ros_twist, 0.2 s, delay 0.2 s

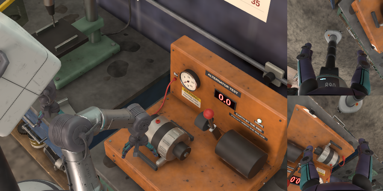R 248 -282 258, 0 0 -100, 0 100 0, 83, tips 0 -50 96, 8 49 97, -8 49 97. L 326 -18 312, 0 0 -100, 0 -100 0, 83, tips 0 50 96, 8 -49 97, -8 -49 97. Camera -553 -366 1394, 68 5 -74, 4 -100 -4

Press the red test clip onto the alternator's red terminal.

right_twist: {linear: {x: 0.000, y: 0.000, z: 0.000}, angular: {x: 0.00, y: 0.00, z: 0.00}}
right_gripper: {position: 0.083}
right_thumb: {thumb_x: 0.000, thumb_y: 0.000, thumb_z: 0.000}
right_index: {index_x: 0.000, index_y: 0.000, index_z: 0.000}
right_middle: {middle_x: 0.000, middle_y: 0.000, middle_z: 0.000}
left_twist: {linear: {x: 0.000, y: 0.000, z: 0.000}, angular: {x: 0.00, y: 0.00, z: 0.00}}
left_gripper: {position: 0.083}
left_thumb: {thumb_x: 0.000, thumb_y: 0.000, thumb_z: 0.000}
left_index: {index_x: 0.000, index_y: 0.000, index_z: 0.000}
left_middle: {middle_x: 0.000, middle_y: 0.000, middle_z: 0.000}
